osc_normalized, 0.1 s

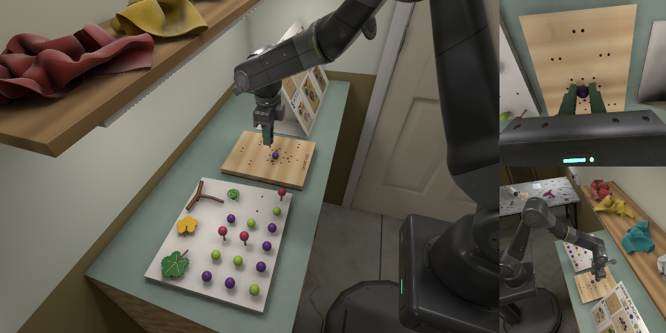R 569 -207 89, 0 0 -100, 3 -100 0, 20. Base. Camera 356 394 583, 31 -66 -69, -93 -37 -6

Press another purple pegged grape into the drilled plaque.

[0.000, 0.000, 0.000, 0.000, 0.000, 0.000, 1.00, 0.000, 0.000, 0.000]
